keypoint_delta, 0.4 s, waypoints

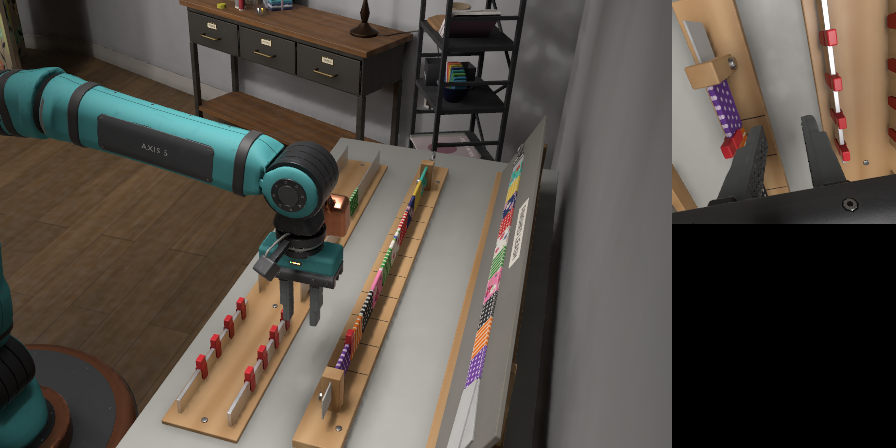R -34 673 828, 0 100 0, -96 0 30, 30. Camera 799, 1 53 85, 100 -2 0

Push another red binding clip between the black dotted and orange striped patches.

R387506494499500499499499499
